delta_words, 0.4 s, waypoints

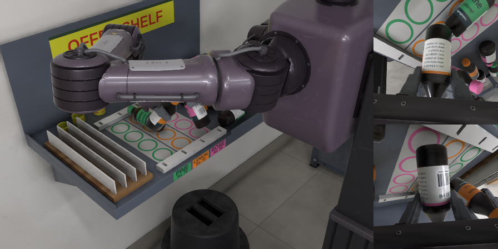R 4 641 1082, -78 62 -7, -12 -27 -96, 48. L -69 617 1002, 40 85 33, -2 -36 93, 48. Base. Camera 743, -1 56 83, 100 2 0

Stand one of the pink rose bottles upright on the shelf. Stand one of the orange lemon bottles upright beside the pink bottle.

R right 17 up 6 near 14 tipaway 13 ccw 4 tipleft 21 close 6 L right 25 up 3 away 6 tipnear 9 ccw 6 tipright 22 close 7 B500500500
